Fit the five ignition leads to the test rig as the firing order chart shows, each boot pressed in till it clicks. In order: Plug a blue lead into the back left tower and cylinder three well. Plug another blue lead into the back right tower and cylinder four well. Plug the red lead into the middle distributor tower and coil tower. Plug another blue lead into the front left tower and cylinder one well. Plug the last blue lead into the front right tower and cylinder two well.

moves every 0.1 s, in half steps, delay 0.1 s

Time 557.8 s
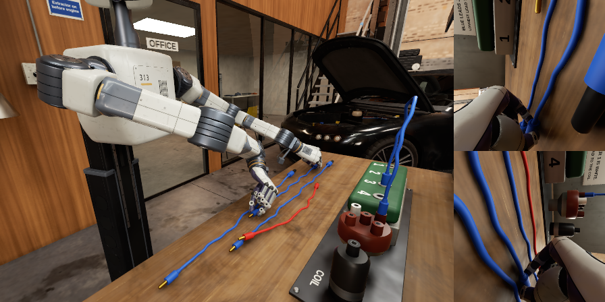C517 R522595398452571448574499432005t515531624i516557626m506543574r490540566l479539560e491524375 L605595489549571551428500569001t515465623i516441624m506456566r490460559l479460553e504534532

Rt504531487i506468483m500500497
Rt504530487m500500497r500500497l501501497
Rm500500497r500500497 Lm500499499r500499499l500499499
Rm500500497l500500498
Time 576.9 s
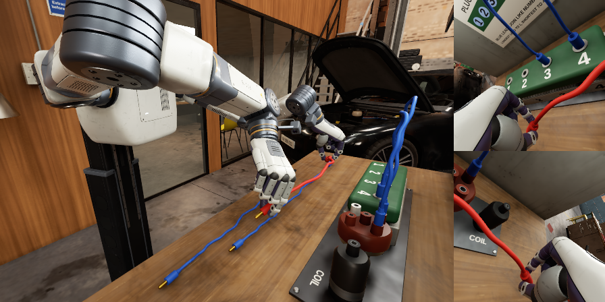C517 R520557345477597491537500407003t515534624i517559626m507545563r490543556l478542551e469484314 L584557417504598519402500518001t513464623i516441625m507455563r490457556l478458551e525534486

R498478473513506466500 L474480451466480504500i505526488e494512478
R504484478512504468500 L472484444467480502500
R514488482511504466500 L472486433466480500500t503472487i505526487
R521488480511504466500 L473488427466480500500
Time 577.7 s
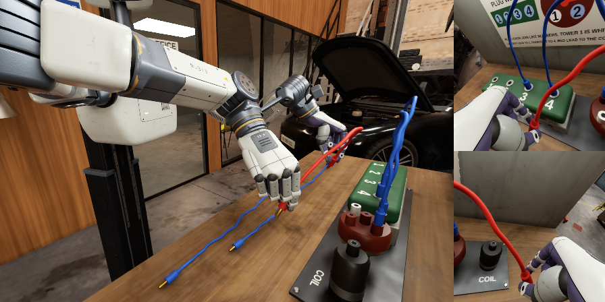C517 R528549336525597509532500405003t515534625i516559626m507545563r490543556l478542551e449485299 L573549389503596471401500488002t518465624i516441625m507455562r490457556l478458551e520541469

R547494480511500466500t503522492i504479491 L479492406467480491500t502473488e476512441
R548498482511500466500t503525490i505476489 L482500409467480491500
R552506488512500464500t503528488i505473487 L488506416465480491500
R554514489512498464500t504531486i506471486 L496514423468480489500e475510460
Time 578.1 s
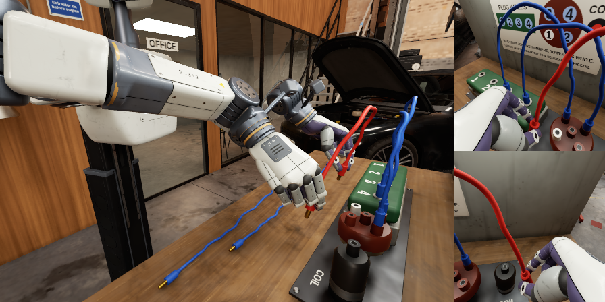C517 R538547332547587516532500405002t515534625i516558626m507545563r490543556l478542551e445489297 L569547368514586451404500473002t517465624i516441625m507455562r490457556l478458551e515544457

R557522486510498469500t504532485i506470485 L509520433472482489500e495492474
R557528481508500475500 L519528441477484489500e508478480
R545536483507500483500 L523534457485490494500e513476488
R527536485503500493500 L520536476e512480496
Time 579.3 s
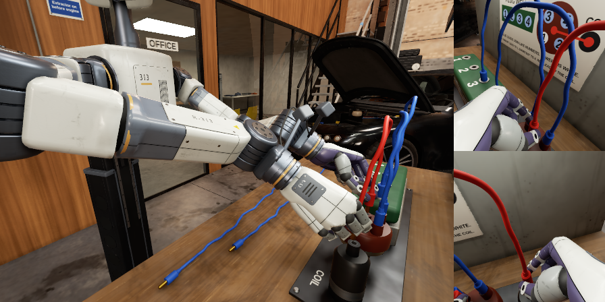C517 R554556327567571523533500405003t515535624i516559626m507546562r490543556l478542551e447499298 L574555350529571435409500459002t517465624i516441625m507455562r490457556l478458551e515540449

L500500500
hold
hold
hold
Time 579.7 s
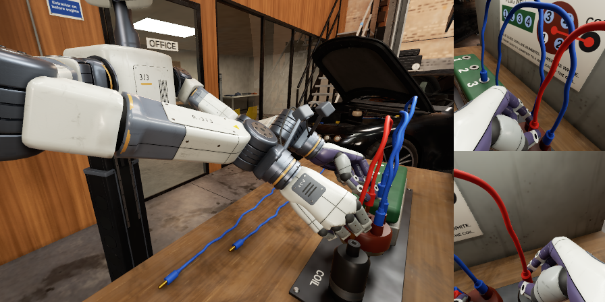C517 R554555327567571523533500405003t516535624i516559626m507546563r490543556l478542551e447499298 L574555350529571435409500459002t517465624i516441625m507455562r490457556l478458551e515540449

hold
hold
Lt500473488i505527486
hold
hold
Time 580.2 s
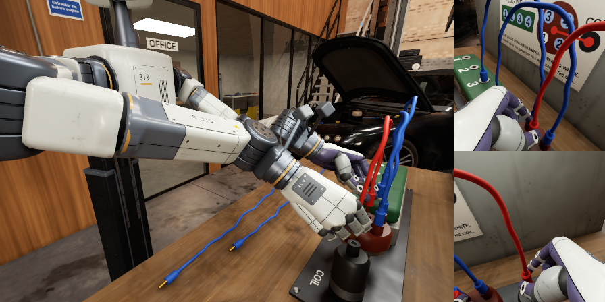C517 R554555327567571523533500405003t516535625i516559626m507546563r490543556l478542551e447499298 L574555350529571435409500459001t515464624i516441625m507455562r490457556l478458551e515540449

hold
R503504499 L499502502501500498500t506474488
R506510500 L501504503501500496500
hold
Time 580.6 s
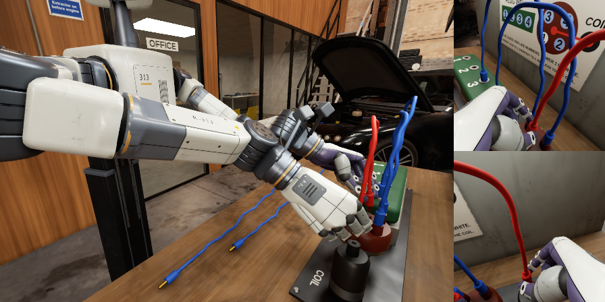C517 R555556327567571523533500405003t516535625i516559626m507546563r490543556l478542551e447499298 L574555350529571436409501460001t511464623i518441625m507455563r490457556l478458551e515540449

hold
Lt509474489
hold
L500500500
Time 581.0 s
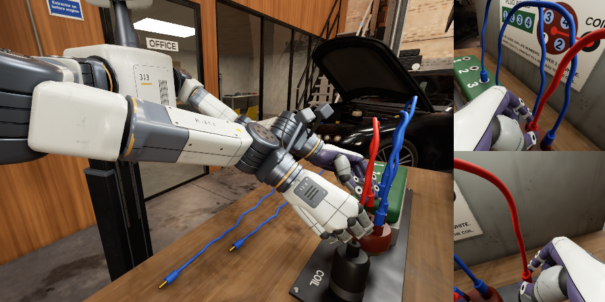C517 R555557327567571523533500405003t516535625i516559626m507546563r490543556l478542551e448500298 L574556350530571436409502460001t512464623i518441625m507455563r490457556l478458551e515540449

hold
hold
Rt500515495 Lt507473488i503526487
hold
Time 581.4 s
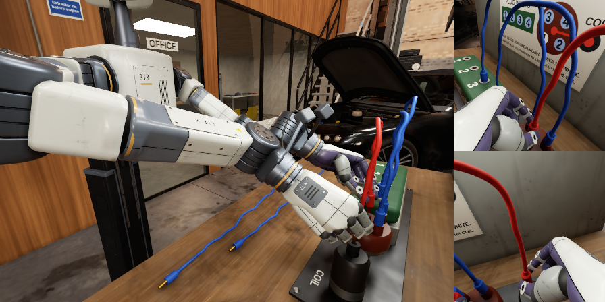C517 R555557327567571523533500405003t516535625i516559626m507546563r490543556l478542551e448500298 L574556350530571436409502459001t514465623i518441625m507455563r490457556l478458551e515540449

hold
hold
hold
hold
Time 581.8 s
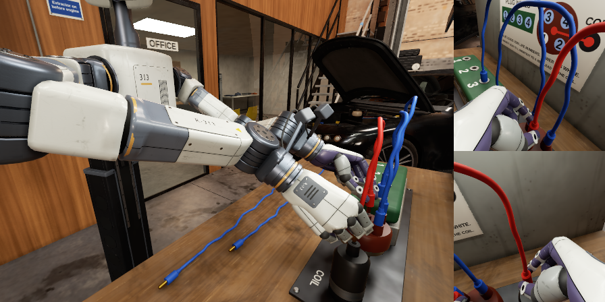C517 R555557327567571523533500405003t516535625i516559626m507546563r490543556l478542551e448500298 L574556350530571436409502459002t515465624i517441625m507455563r490457556l478458551e515540449

hold
hold
R500500500498500499500 L498498499500500504500t507472488
R497498501 L498498499498500510500
R497500501497500501500 L499496497497500514500e508490497
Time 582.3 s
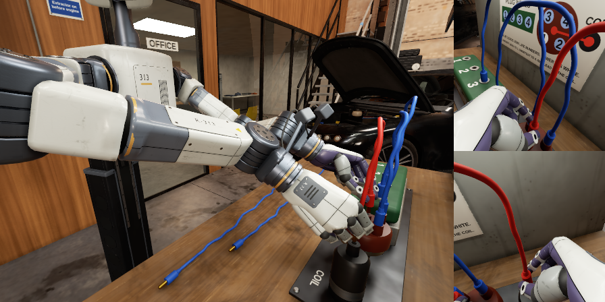C517 R555557327567571523533500405003t516535625i516559626m507546563r490543556l478542551e448500298 L574556350529571436409501459002t516465624i517441625m507455563r490457556l478458551e515540449

L498498499499500514500
hold
Lt502472487
hold
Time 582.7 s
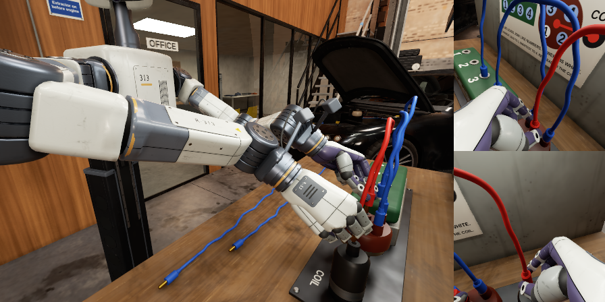C517 R555557327567571522533499405003t516535625i516559626m507546563r490543556l478542551e448500298 L574555350523572435409493459002t519465624i517441624m507455562r490457556l478458551e516539449

hold
hold
Lt501473488
hold
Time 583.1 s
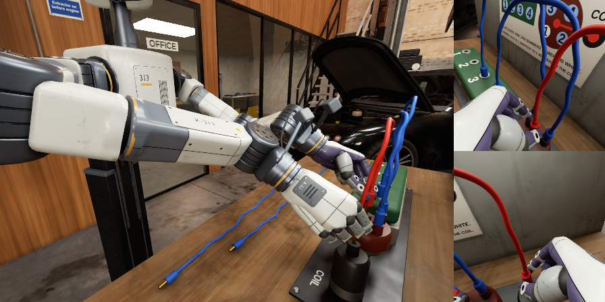C517 R555557327567571522533499405003t516535625i516559626m507546563r490543556l478542551e448500298 L573555350523572435409493459002t519465624i517441624m507455562r490457556l478458551e516539449

hold
hold
Rt499515495
hold
hold
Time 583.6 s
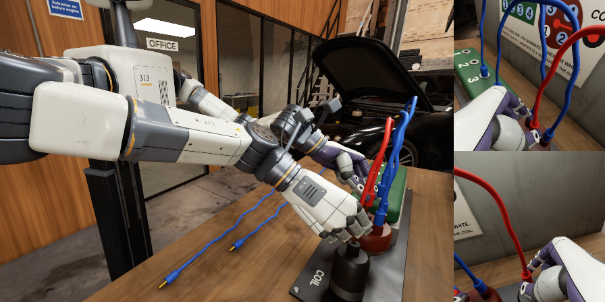C517 R555557327567571522533499405003t515535625i516559626m507546563r490543556l478542551e448500298 L573555350523572435409493459002t518465624i517441624m507455563r490457556l478458551e516539449

hold
Lt500473488
hold
R502498501 L500500500501500498500
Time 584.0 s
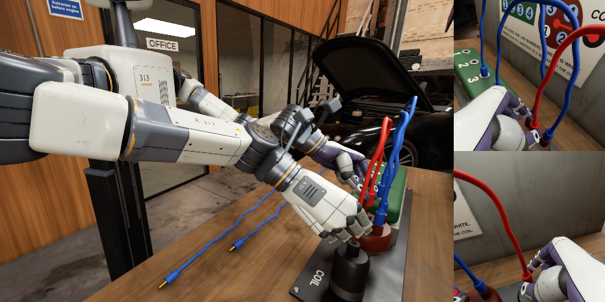C517 R555557327567571522533499405003t514535624i516559626m507546563r490543556l478542551e448500298 L573555350523572435409493459002t518465624i517441624m507455563r490457556l478458551e516539449

L500500500504500491500
L500500500508500486500e502496501
L499502502509500482500
L499500502508500486500
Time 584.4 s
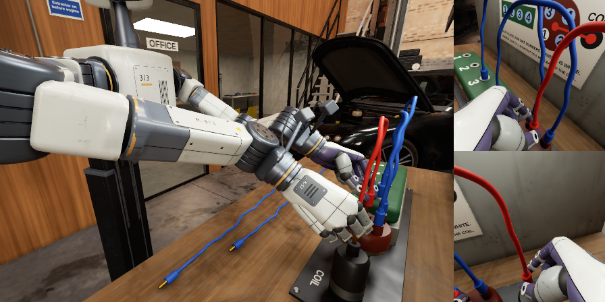C517 R555556327567571522533499405003t514535624i516559626m507546563r490543556l478542551e448500298 L574555350527573437409499459002t516465624i517441625m507455563r490457556l478458551e516539449

hold
Rt502516495 L501500498501500496500
hold
L500500500500500500500
